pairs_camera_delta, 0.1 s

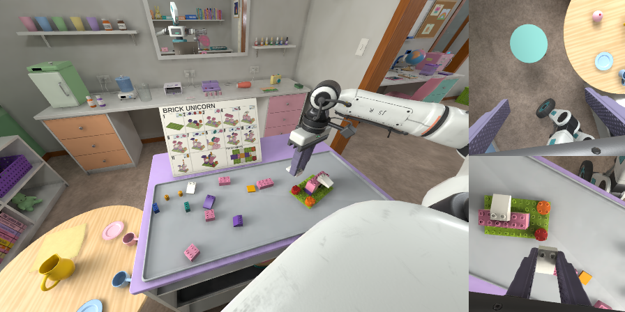R 221 47 561, -1 77 64, -84 34 -42, 31. L -510 423 44, 0 76 65, -7 -65 76, 128. Base. Head -37 40. Camera 531, 0 -76 -65

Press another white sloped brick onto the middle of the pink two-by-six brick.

R: position x=+58 y=-12 z=+13 rotation rx=+0.5 ry=-0.8 rz=-1.4 grip=-31 | L: position x=+0 y=+0 z=+0 rotation rx=-0.1 ry=+0.0 rz=+0.0 | base forward=+0 left=+0 turn_left=+0.0 | head pan=+0.1 tilt=+0.0
